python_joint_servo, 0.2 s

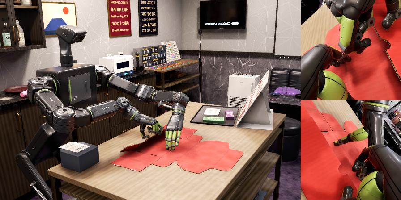R joints 73 25 -85 103 30 -63 57, 538 15 41, 27 3 -96, 84 48 25, 19, tips 18 22 105, 17 68 106, 6 44 67, -10 41 60, -22 40 54. L joints 69 10 -50 43 82 -76 -62, 616 53 14, 3 -2 -100, -14 99 -2, 96, tips 11 9 124, 20 -100 126, 1 -105 124, -12 -103 122, -28 -102 104. Torso joints 348. Base. Camera 1270 -1194 592, -51 82 -25, 85 52 -3
right.servo_j([1.282, 0.430, -1.486, 1.790, 0.523, -1.104, 0.988])
right.gripper.move(0.019)
right.move_thumb(0.018, 0.022, 0.105)
right.move_index(0.017, 0.068, 0.106)
right.move_middle(0.006, 0.044, 0.067)
right.move_ring(-0.010, 0.041, 0.060)
right.move_little(-0.022, 0.040, 0.054)
left.servo_j([1.204, 0.178, -0.870, 0.744, 1.432, -1.333, -1.084])
left.gripper.move(0.096)
left.move_thumb(0.011, 0.009, 0.124)
left.move_index(0.020, -0.100, 0.126)
left.move_middle(0.001, -0.105, 0.124)
left.move_ring(-0.012, -0.103, 0.122)
left.move_little(-0.028, -0.102, 0.104)
torso.move(0.348)
base.move(0.000, 0.000, 0.000)

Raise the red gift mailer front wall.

right.servo_j([1.297, 0.441, -1.478, 1.856, 0.525, -1.157, 1.012])
right.gripper.move(0.026)
right.move_thumb(0.015, 0.017, 0.107)
right.move_index(0.016, 0.078, 0.108)
right.move_middle(0.006, 0.044, 0.073)
right.move_ring(-0.010, 0.039, 0.064)
right.move_little(-0.021, 0.038, 0.057)
left.servo_j([1.195, 0.167, -0.884, 0.715, 1.425, -1.342, -1.099])
left.gripper.move(0.082)
left.move_thumb(0.015, 0.002, 0.126)
left.move_index(0.021, -0.099, 0.126)
left.move_middle(0.004, -0.100, 0.125)
left.move_ring(-0.013, -0.103, 0.122)
